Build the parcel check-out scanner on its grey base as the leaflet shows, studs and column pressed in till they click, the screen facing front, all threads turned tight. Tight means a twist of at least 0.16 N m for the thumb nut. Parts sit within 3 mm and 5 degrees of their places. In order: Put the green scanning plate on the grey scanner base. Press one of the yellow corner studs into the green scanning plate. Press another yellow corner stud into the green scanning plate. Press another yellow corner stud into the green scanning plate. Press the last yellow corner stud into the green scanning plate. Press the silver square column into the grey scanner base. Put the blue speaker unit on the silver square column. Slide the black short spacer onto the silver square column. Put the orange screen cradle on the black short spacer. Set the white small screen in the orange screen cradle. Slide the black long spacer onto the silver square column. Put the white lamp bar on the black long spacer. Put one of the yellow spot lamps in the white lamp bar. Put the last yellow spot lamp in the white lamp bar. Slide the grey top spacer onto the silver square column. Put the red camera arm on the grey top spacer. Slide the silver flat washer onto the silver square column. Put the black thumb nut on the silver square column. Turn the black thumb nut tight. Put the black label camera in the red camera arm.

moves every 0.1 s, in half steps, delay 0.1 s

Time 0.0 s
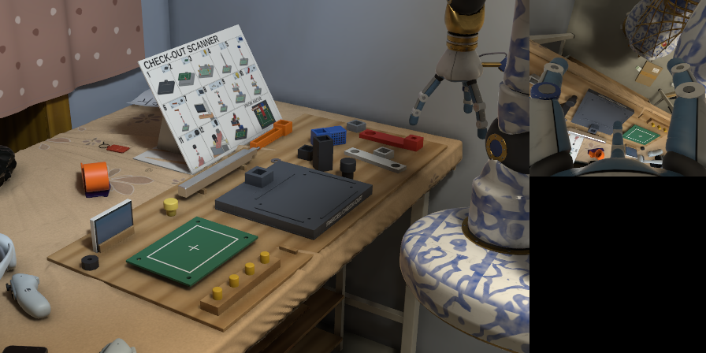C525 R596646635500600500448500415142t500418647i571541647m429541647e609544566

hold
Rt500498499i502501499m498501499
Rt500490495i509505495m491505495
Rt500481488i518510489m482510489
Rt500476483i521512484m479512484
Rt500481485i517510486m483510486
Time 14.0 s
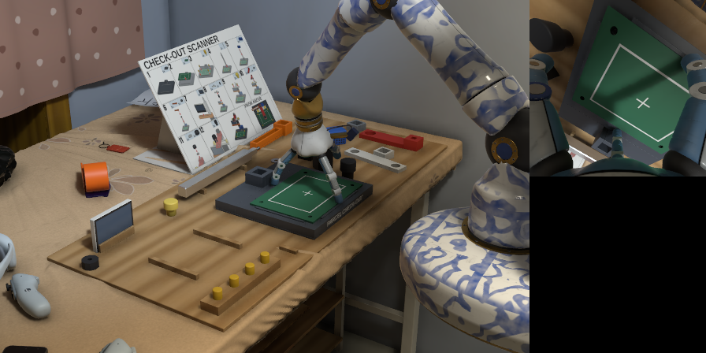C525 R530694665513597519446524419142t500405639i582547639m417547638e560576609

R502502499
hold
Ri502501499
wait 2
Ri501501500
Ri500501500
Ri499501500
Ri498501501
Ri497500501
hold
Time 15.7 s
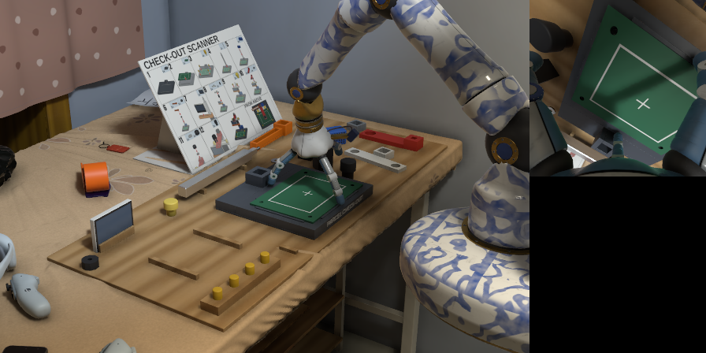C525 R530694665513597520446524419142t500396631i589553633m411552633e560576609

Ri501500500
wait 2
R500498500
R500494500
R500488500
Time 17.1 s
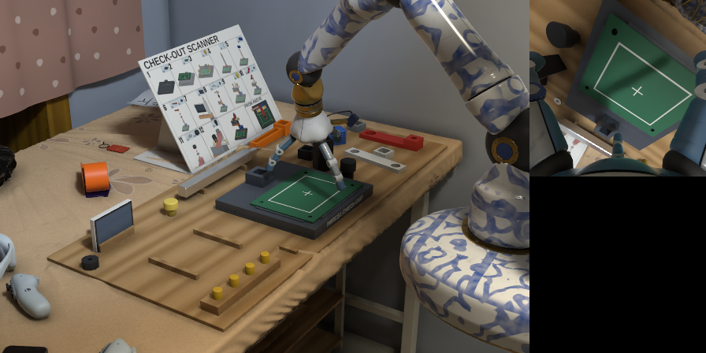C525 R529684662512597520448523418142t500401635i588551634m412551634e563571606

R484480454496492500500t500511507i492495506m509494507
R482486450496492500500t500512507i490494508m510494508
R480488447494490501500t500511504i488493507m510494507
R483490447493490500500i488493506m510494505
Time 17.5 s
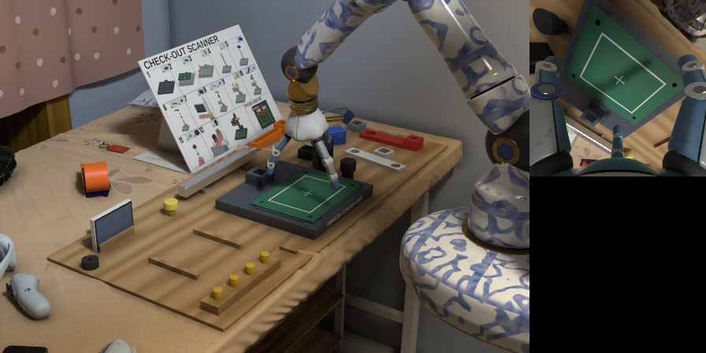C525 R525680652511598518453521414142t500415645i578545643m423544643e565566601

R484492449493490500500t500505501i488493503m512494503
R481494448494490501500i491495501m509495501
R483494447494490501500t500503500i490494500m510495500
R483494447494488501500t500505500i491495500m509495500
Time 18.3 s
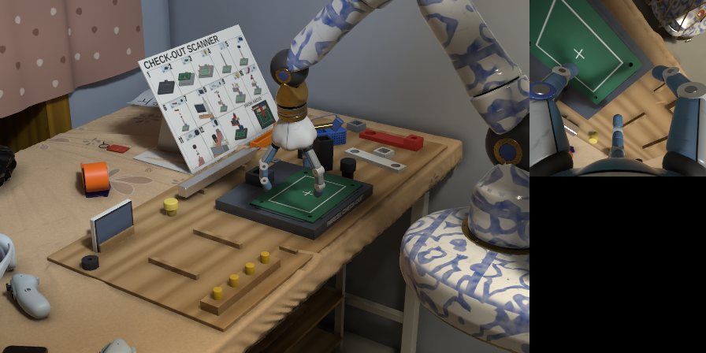C525 R517677630507599511467513406109t500433647i552530647m448530647e566562594

R483498447492490502500t500508500i490494500m509495500
R481498448492488502500t500509500i490494500m509494500
R481498448494488501500t500509500i490494500m510494500
R483498447494488501500t500509500i490494500m510494500
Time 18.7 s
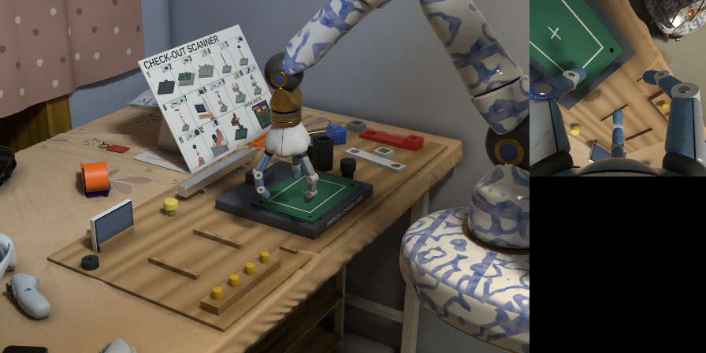C525 R513677619504600507475508403085t500444647i540523647m458524647e566561591

R482500446494488501500t500509500i489494500m511494500
R483502447495490503500t500509500i489494500m511494500
R481502448495490503500t500512500i489494500m511494500
R481502448495490503500t500512500i489493500m512493500
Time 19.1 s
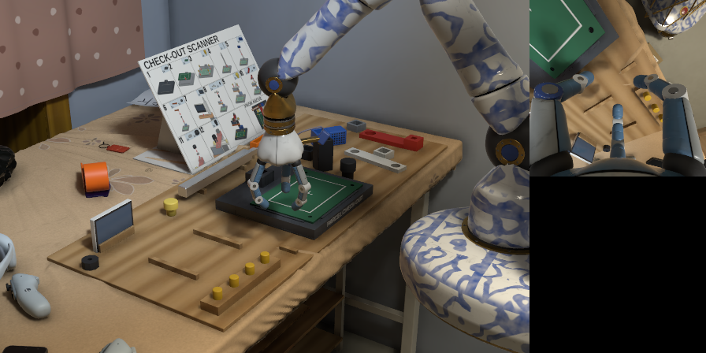C525 R509677608503600504483505402058t500455647i528516647m471517647e565560589

R483504447495490503500t500513499i495497499m510494499
R483506447497492502500t500513499i494497499m506496499
R484508449497492502500t500513500i496498500m503498500
R483514452496492500500t500506500i499499500m501499500
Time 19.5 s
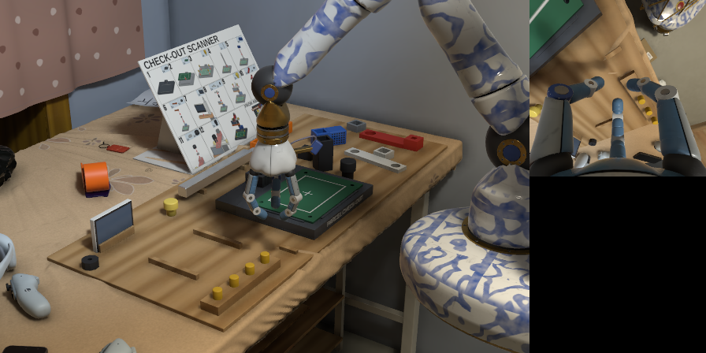C525 R505678597501600502489502401032t500471646i520511646m481511647e563560586

R484518454496494500500t500502499i494496498m506497498
R488522463t500502500i499499500m501500500
R491526473499498503500t500503499i497499499m503499499
R495524487t500506498i494497497m506496497
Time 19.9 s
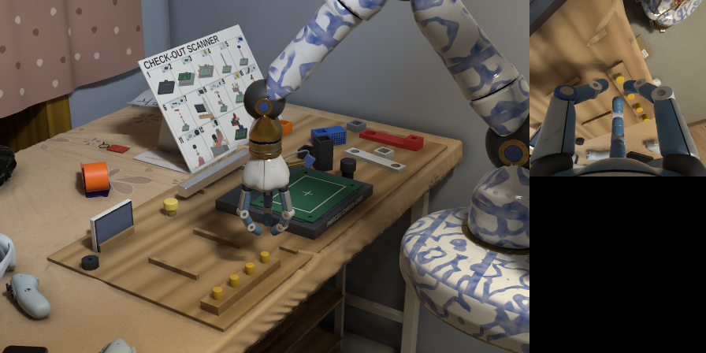C525 R502682588500600500493500400024t500477646i516509646m484509646e560562584

R499520494t500501500i501501500m498501500
R500512500i500499500m499500500
R500506500t500503500i497498499m503498499
R500502500500500500500t500507497i490494495m510494495
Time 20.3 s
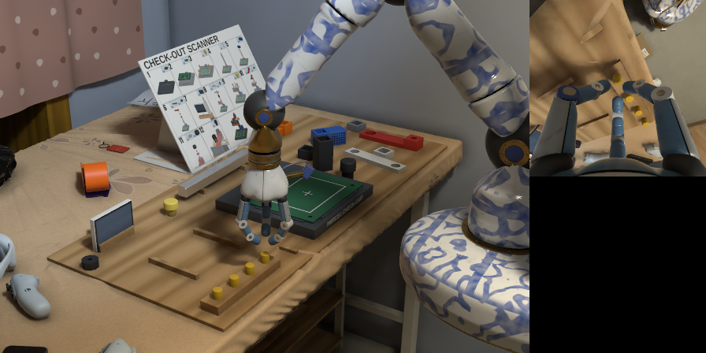C525 R501686587500600500493500400020t500479646i515508645m485508645e557564584

Rt500507497i491495496m509495496
Rt500497502i507504503m493504503
Rt500495503i510506505
hold
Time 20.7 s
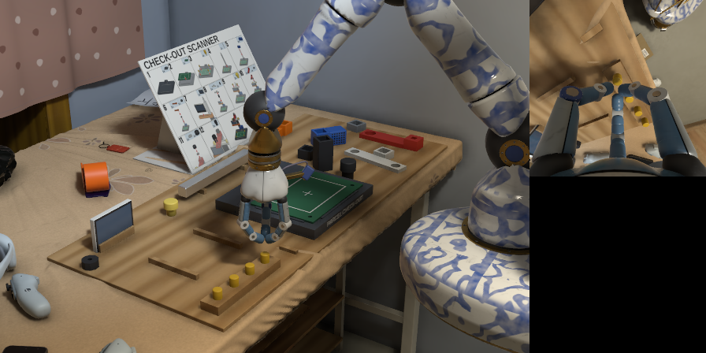C525 R501686586500600500493500400012t500483645i511506644m489506644e557564584

hold
hold
R500504500
R500510500
R501522502
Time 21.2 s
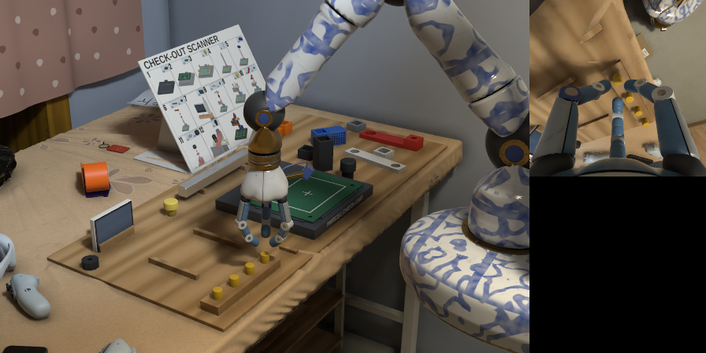C525 R501686586500600500493500400023t500480646i517510647m483510647e557564584

R501532502
R501536502
R500534500t500503500i497499500m502499500
R500524500t500505500i496498500m504498500
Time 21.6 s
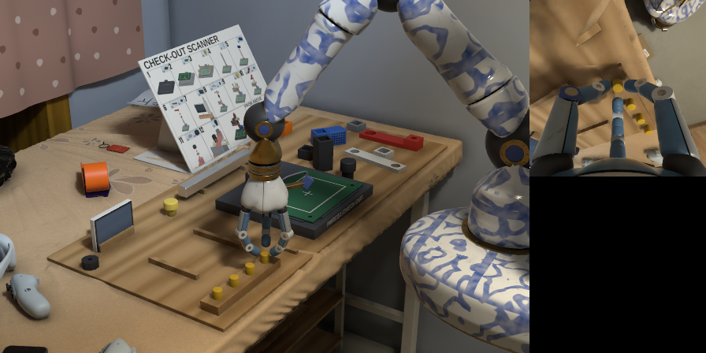C525 R501692587500600499493499400023t500480646i517510647m483510647e553567585

R500512500i495497500m504498500
R500504500t500505500i495497500m505498500
Rt500505500i495497500m505497500
Rt500505497i493496496m507496496
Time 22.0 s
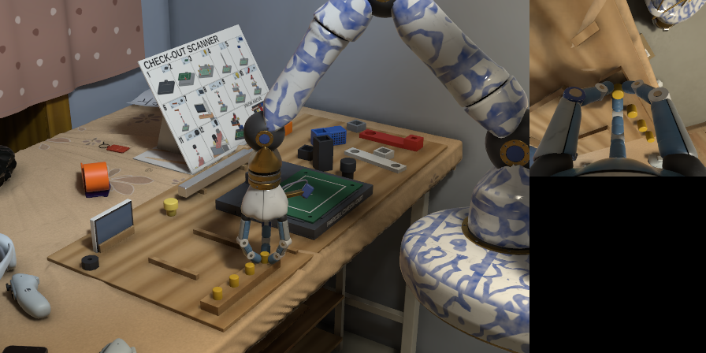C525 R501696587500600499493499400015t500485647i513508647m486508647e551569586

Rt500515491i480488486m520489487
Rt500524484i470482474m530483475
Rt500526483i468482472m532482472
Rm532482473
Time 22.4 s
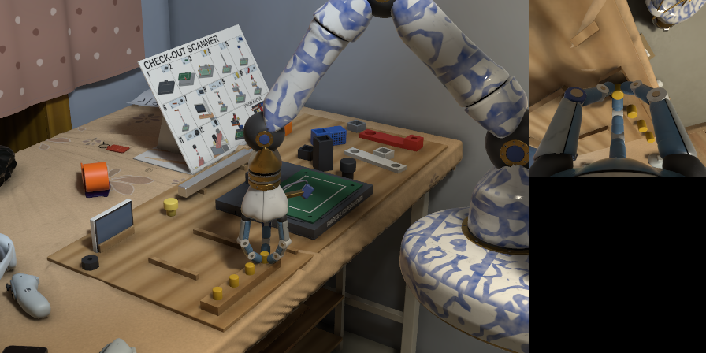C525 R501696587500600499493499400011t500487646i511506646m487507646e551569586

hold
hold
R500496500
R500490500e504494491
R502474503
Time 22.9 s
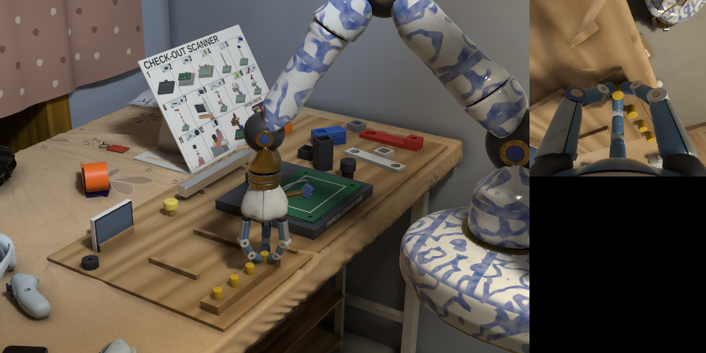C525 R501696587500600499493499400010t500487645i511506646m488507646e552569586

R503458510500502500500
R506444529500508500500
R510436548500514500500
R516440574500520500500
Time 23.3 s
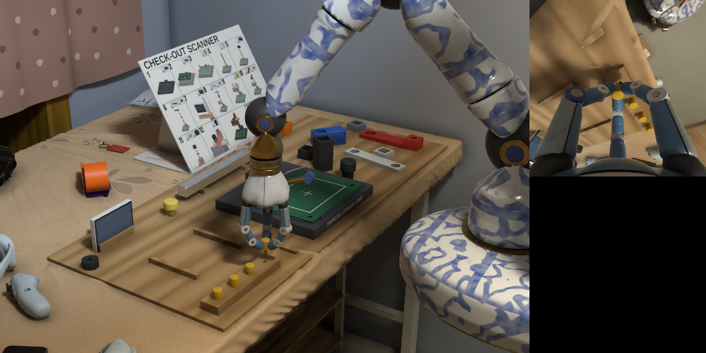C525 R502688589499600500491500400010t500487645i511506646m488507646e556565585

R520452597499524498500
R524466616499528498500
R526478619500530500500
R527486621500530500500
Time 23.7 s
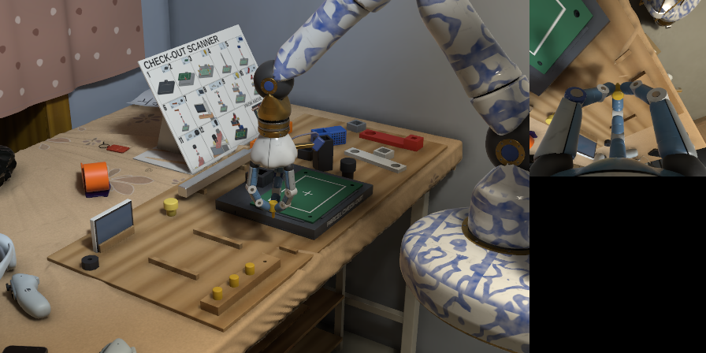C525 R506677608500600499474499403010t500487645i511506646m488507646e564561590

R527492624500532500500
R527498624502532499500
R527502624502532499500
R526504622502532499500
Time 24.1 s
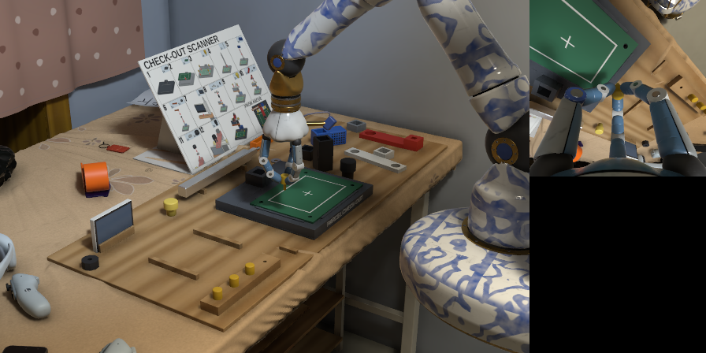C525 R512676634499600499453499412010t500487645i511506646m488507646e567564600

R527506624500532500500
R527510621501530502500
R527516621503526501500
R525526613503522501500
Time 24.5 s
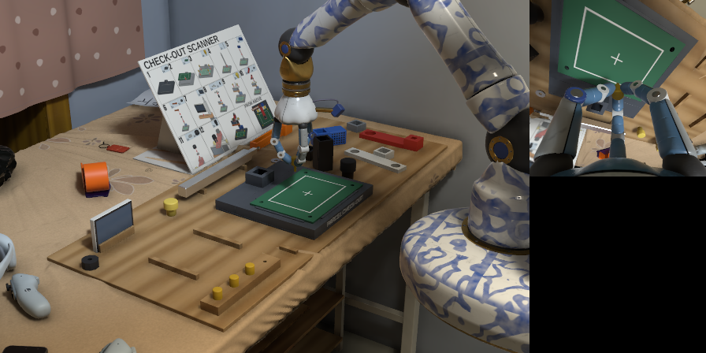C525 R518677660500600498434498425010t500487645i511506646m488507646e568572612

R521534599503518501500
R516538574503512501500
R509538546
R504528523
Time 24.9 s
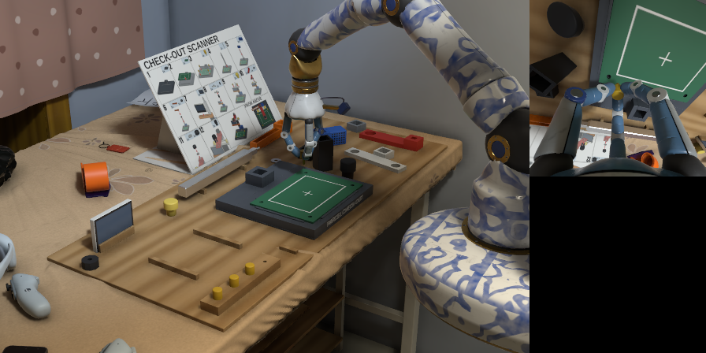C525 R523683680500600499425499434010t500487645i511506646m488507646e568585623

R501514509
R500504500
hold
R500500500500502500500
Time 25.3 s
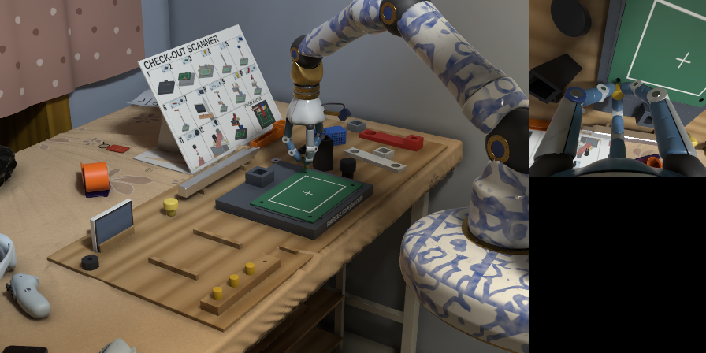C525 R524687683499600500425499434010t500487645i511506646m488507646e567588625

hold
R500500500500500500500
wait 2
R500500500
R502504499
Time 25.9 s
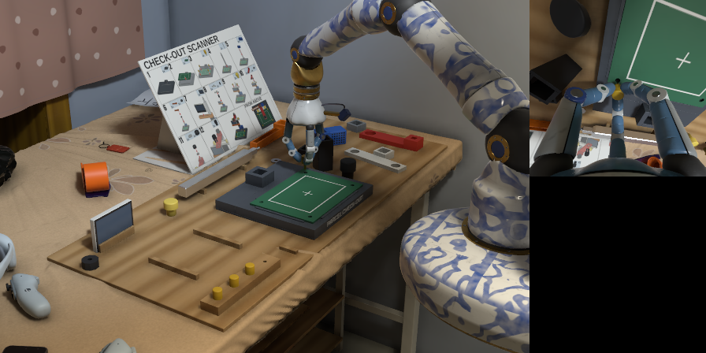C525 R524687683499600500424499435010t500487645i511506646m488507646e567588625

R502506499
R502506499
R500506500
R500508500
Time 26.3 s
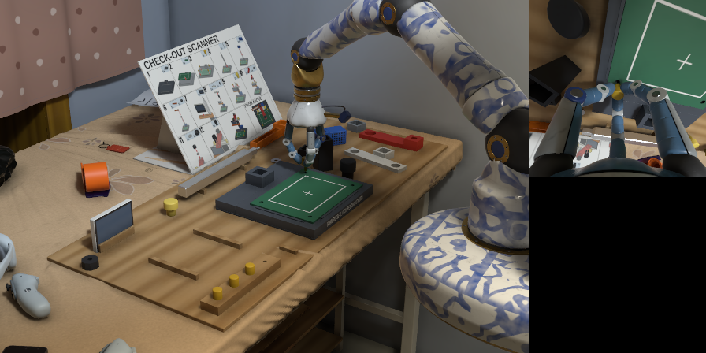C525 R524689683499600500424499435010t500487645i511506646m488507646e567589625

R500508500
R498506501
R498504501
R498506501
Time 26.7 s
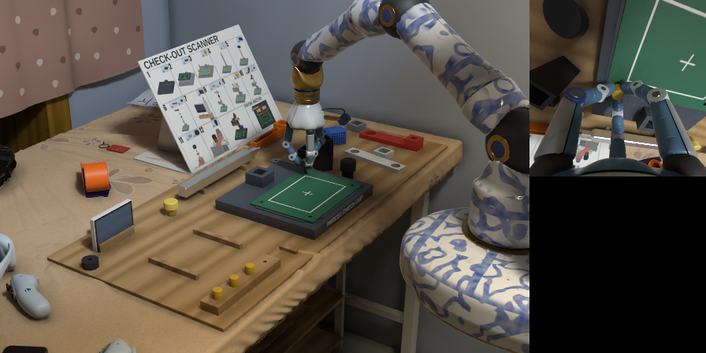C525 R524690683499600500424499435010t500487645i511506646m488507646e567590626

R500506500i468483474
R500506500
R500506500
R500504500
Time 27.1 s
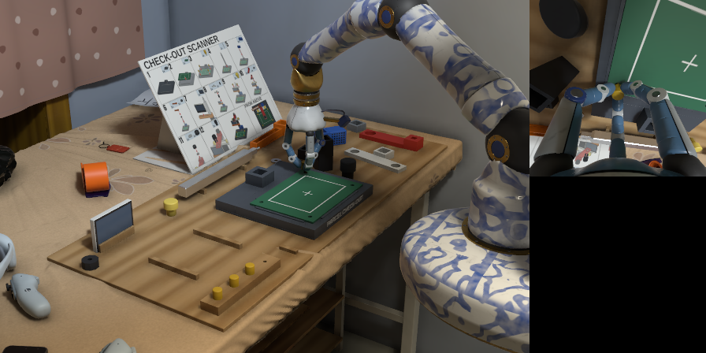C525 R524691683499600500424499435010t500487645i511507646m488507646e567590626

hold
hold
R500504500
R500508500
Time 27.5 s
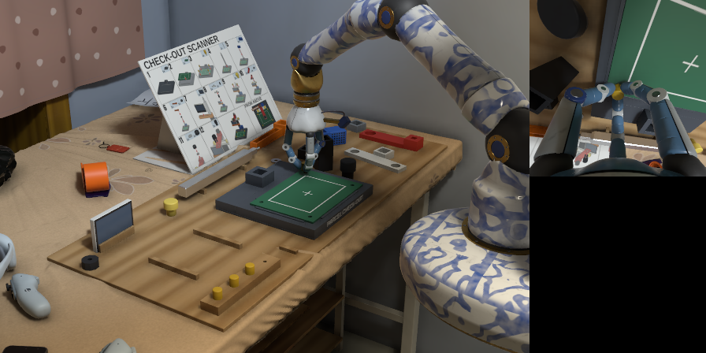C525 R524692683499600500424499435010t500487645i511507646m488507646e567591626

R500514500
R500514500
R498512501
R498514501
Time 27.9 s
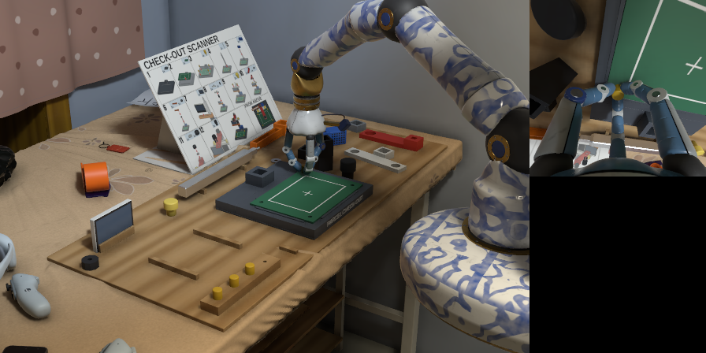C525 R524693683499600500424499435010t500488645i511507646m488507646e566591627

R498514501498500501500
hold
R497508499
R497502499
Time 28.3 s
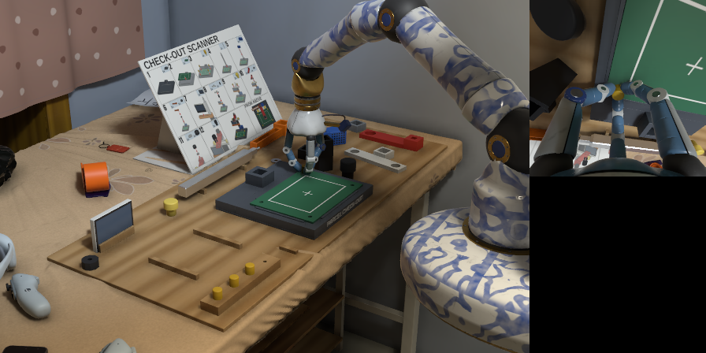C525 R524694683499600499424498435010t500488645i511507646m488507646e567592627

R497498499
R497496499
hold
R497496499
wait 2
R498498501t500513493i482491489m518490489
R500502500t500501500i499500500m501500500
Rt500499500i501500500m499500500
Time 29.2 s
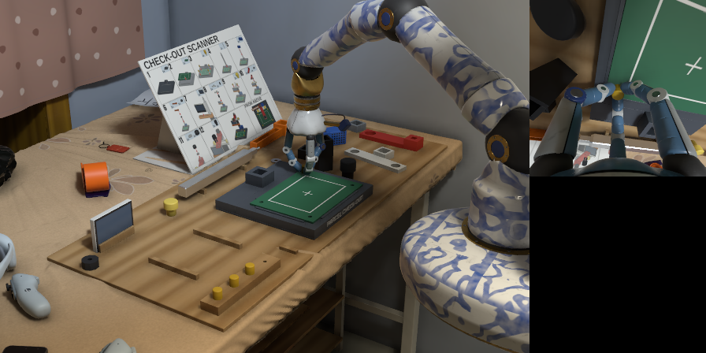C525 R524694683499600499424498435011t500487645i511507646m488507646e567592627

Rt500499500i501501500m499501500
Rt500498499i501501499m499501499
Rt500498499i502501499m498501499
Rt500498500
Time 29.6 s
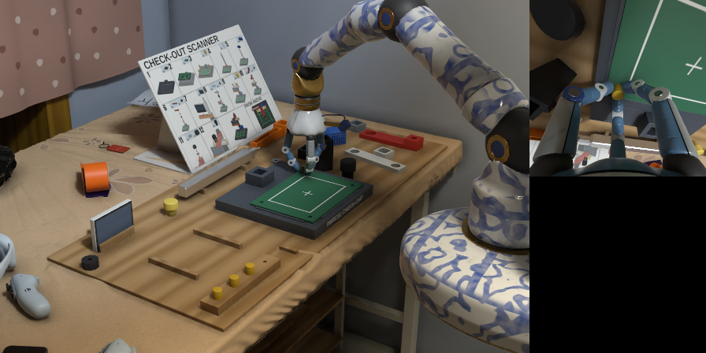C525 R524694683499600499424498435016t500484645i514508646m485508646e567591627

Ri501501500m499501500
R500494500
R499486498i502501501
R498472497500498500500t500499501m499500501
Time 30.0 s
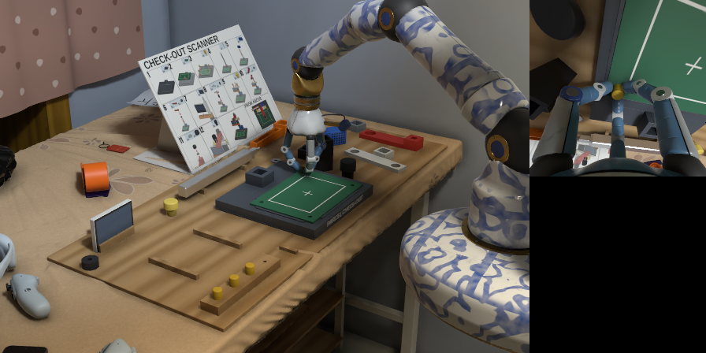C525 R524693683499600499424498435019t500483646i515509646m484509645e567591627

R497458490t500498501
R494442474500494500500m499500501
R488432452500488500500e502442460
R480434423500482500500t500499500
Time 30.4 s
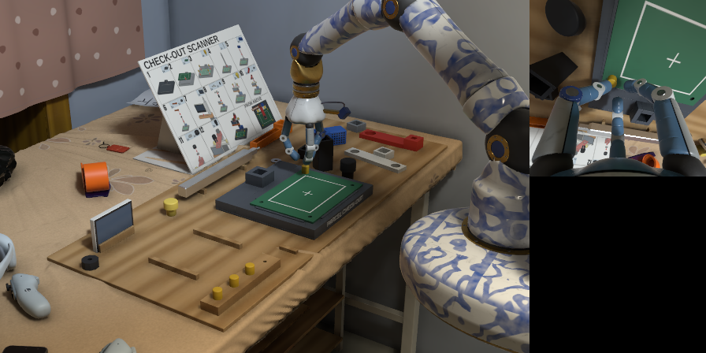C525 R523683680498600500426499432022t500481646i516509646m483509647e568586624

R474446401499480498500i501501500
R471460387499476498500
R469470381499474498500
R470480378499472498500
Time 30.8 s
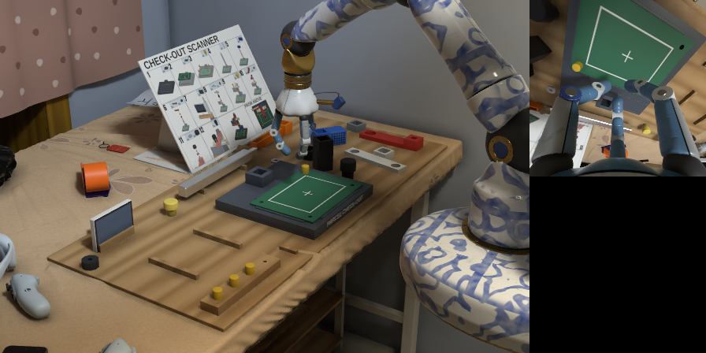C525 R517673659499600500438499421023t500480646i517510646m483510647e568572611

R469484377499472498500
R468490375497472499500
R466492376497470499500
R469496377499470498500
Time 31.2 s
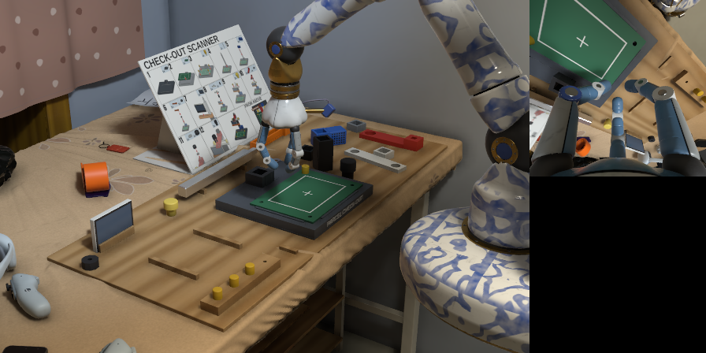C525 R510670633499600500455500410023t500480646i517510646m483510647e568563599

R467500378500472500500
R468504375498472501500
R467508378497474499500
R468516379499476498500
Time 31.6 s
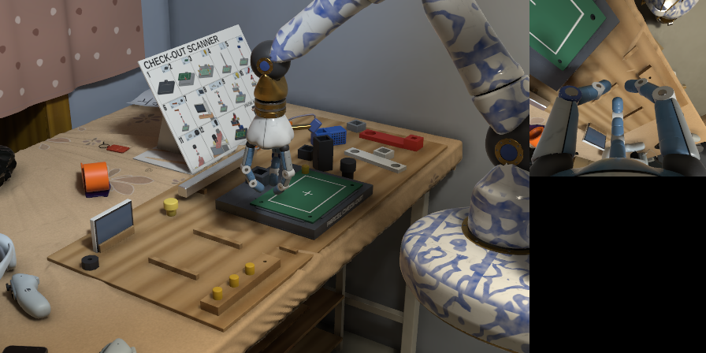C525 R503670607499600500475500403023t500480646i517510646m483510647e566560590

R469526381499476498500
R474538392498480501500
R477550409498486501500
R483554436498492501500
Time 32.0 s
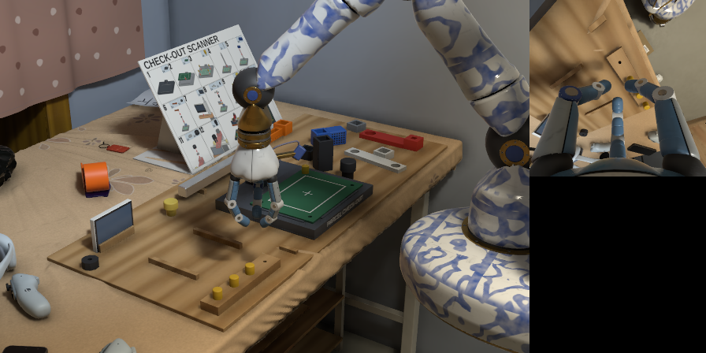C525 R496677584500600500491500400023t500480646i517510646m483510647e560562582

R489548462500494500500
R497532483
R499516494
R500506500
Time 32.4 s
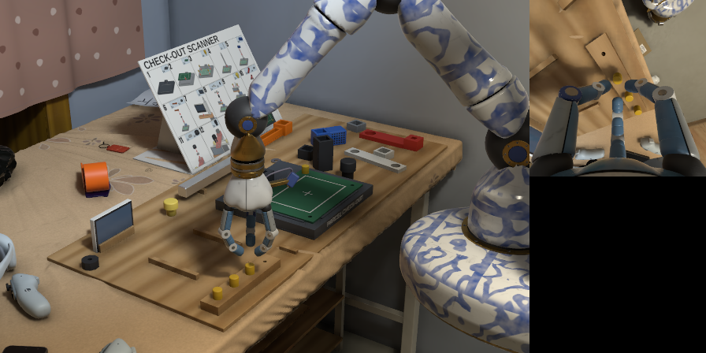C525 R494686576501600500494500400023t500480646i517510646m483510647e553566580

hold
hold
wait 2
R500504500
R500510500
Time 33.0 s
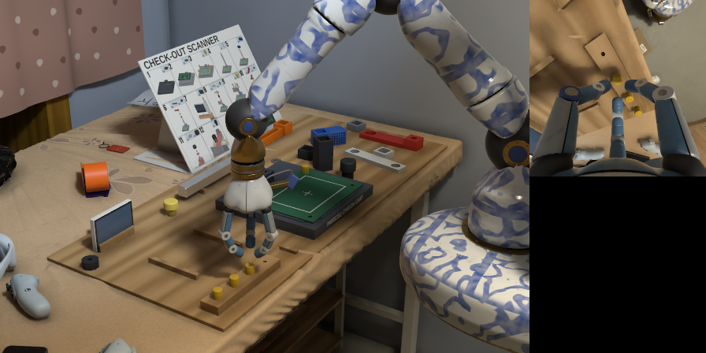C525 R494686576500600500494500400023t500480646i517510646m483510647e552567580

R500522500
R501532502
R501536502
R501534502t500503500i498499500m503499500
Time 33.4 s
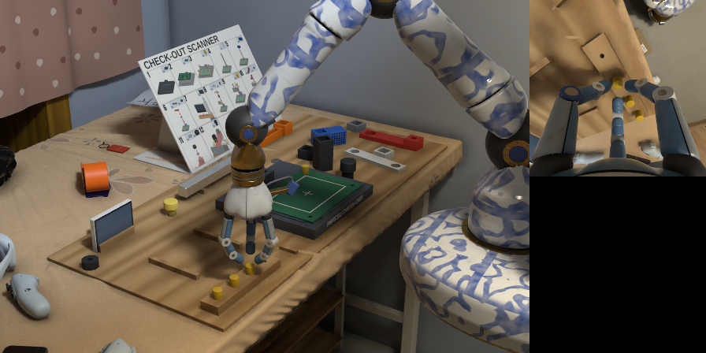C525 R494690576500600500494500400023t500480646i517510646m483510647e550569580

R500524500t500505500i496498500m505498500
R500514500m505498500
Rt500505500i496497500m505497500
Rt500505500i496497500m502498500
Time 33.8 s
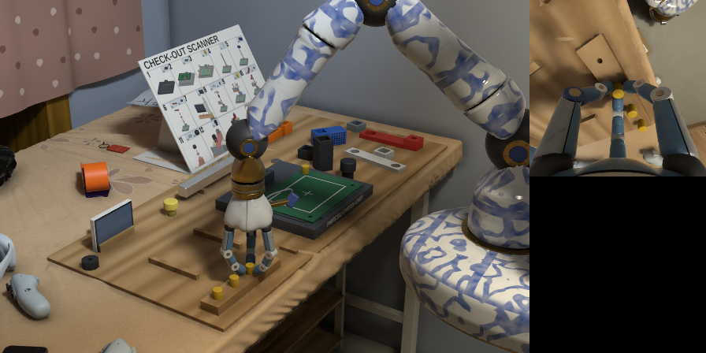C525 R494696576500600499494499400016t500484647i515509647m486508647e547572581

Rt500505497i493496496m508495495
R500502500t500515491i480489487m521488486
Rt500523485i471483477m530483476
Rt500519489i477487484m524486483
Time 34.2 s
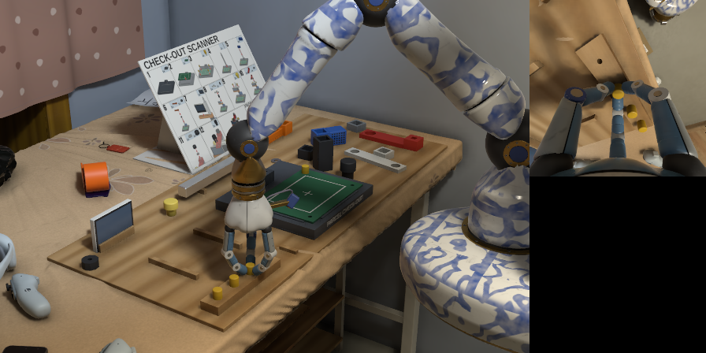C525 R494696576500600499494499400012t500487646i513507646m488507646e547572581

Rt500518490
hold
R500498500
R500494500
R500488500
R503474505500502500500
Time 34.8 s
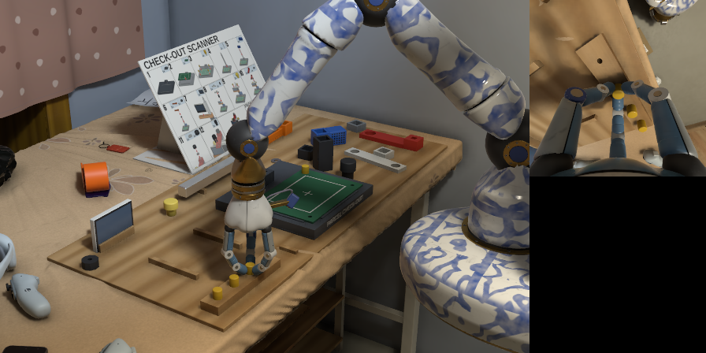C525 R494696576500600499494499400011t500487646i512507646m489507646e547572581

R507458512500504500500
R521444532500510500500e540462502
R534438554500518500500
R549446578500526500500t500519489i476486483m525485482
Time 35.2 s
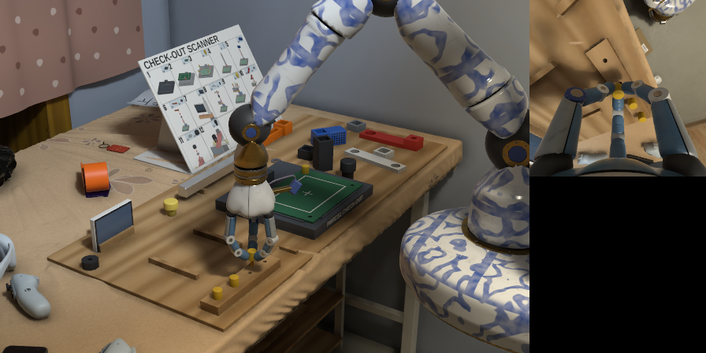C525 R496688579500600500490500400011t500487646i512507646m489507646e553567581

R557458596500532500500t500522487i473484479m528483478
R563468607499538498500t500524485i470483476m530482475
R566478607499540498500t500525483i469482474m531481473
R568486611500542500500t500523485i471484477m529483476
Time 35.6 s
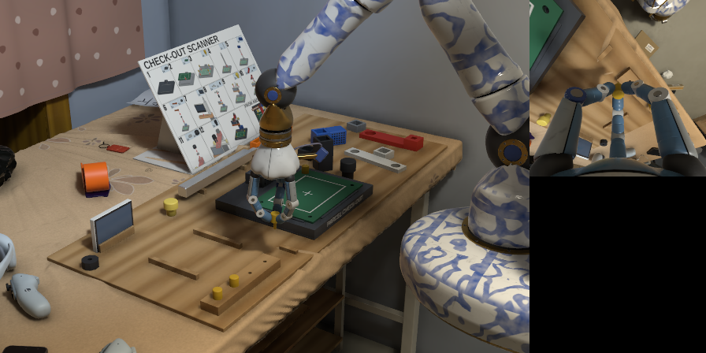C525 R508678598499600500468499405011t500487646i512507646m489507646e565559585

R569490613502542499500t500520488i474485481m526484480
R567492614502542499500t500517490i478487484m523486483
R567496614499542498500t500518489i476486483m525485482
R567498614499542498500t500518490i477487484m523486483
